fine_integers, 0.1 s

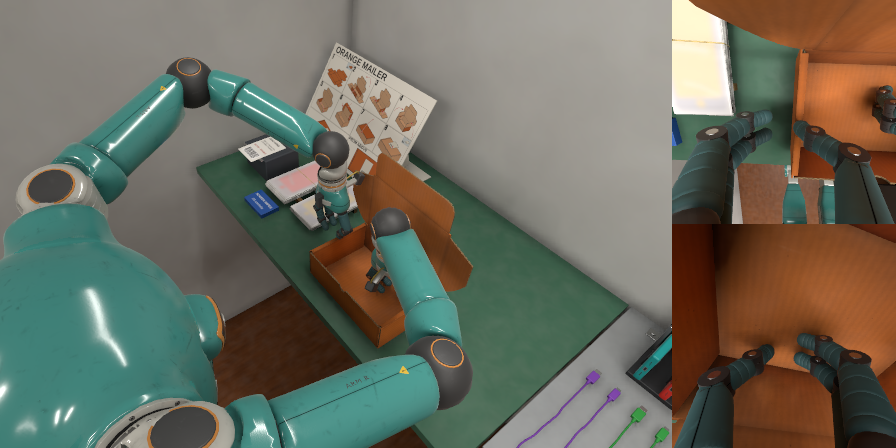R 572 -23 24, 20 4 -98, -31 95 -3, 23, tips 0 -19 145, 12 22 148, -12 18 147. L 537 152 91, 9 4 -99, -1 -100 -4, 23, tips 0 19 145, 12 -21 146, -12 -21 147. Base. Camera 84 -443 840, 43 57 -70, 81 -59 2
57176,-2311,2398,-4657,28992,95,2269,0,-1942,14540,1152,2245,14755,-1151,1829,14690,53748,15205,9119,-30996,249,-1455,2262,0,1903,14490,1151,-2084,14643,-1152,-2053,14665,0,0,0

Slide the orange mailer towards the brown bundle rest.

57132,-2409,3498,-4645,28984,-41,2691,0,-1942,14582,1152,3127,15064,-1151,1823,14696,53793,15309,10519,-30858,221,-1426,1598,0,1193,14283,1151,-2054,14653,-1151,-2057,14611,-11,-2,-2
